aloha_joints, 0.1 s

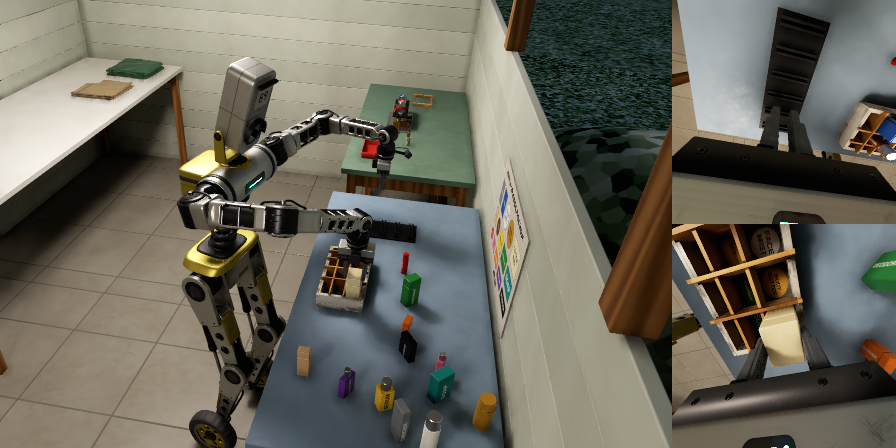R joints 104 7 -117 80 -71 69 -38, 470 -2 114, 0 0 -100, 97 25 0, 45. L joints 110 82 -103 97 -86 96 29, 389 460 196, 0 0 -100, 25 -97 0, 13. Torso joints 464. Base. Camera 924 -1293 1189, -32 78 -54, 91 41 5
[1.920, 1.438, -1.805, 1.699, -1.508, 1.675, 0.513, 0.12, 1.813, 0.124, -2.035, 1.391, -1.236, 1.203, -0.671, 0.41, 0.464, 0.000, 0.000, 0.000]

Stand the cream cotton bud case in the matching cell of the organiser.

[1.920, 1.438, -1.805, 1.699, -1.508, 1.675, 0.513, 0.12, 1.813, 0.124, -2.036, 1.391, -1.236, 1.202, -0.671, 0.55, 0.464, 0.000, 0.000, 0.000]
